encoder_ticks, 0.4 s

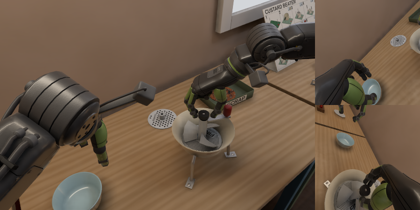R joints 123 52 -111 110 -78 50 -167, 479 -144 196, 3 3 -100, 72 69 4, 32, tips 15 23 124, 23 70 126, 6 70 126, -10 40 66, -21 39 60. L joints 107 46 -79 111 79 -85 54, 482 139 247, 0 -1 -100, -98 21 0, 40, tips 15 -19 125, 24 -74 125, 6 -74 125, -10 -40 66, -21 -40 59. Torso joints 283. Base. Camera 161 183 590, 67 -39 -62, -55 -83 -7
3449,2641,780,3303,1160,2616,150,32,15,23,124,23,70,126,6,70,126,-10,40,66,-21,39,60,3265,2567,1144,3310,2952,1085,2666,40,15,-19,125,24,-74,125,6,-74,125,-10,-40,66,-21,-40,59,283,0,0,2048

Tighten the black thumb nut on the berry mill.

3451,2641,776,3304,1154,2618,161,23,15,30,125,23,65,126,6,63,126,-10,40,66,-21,39,60,3265,2567,1144,3310,2953,1085,2666,40,16,-19,124,24,-74,125,6,-74,125,-10,-40,66,-21,-40,60,283,0,0,2048
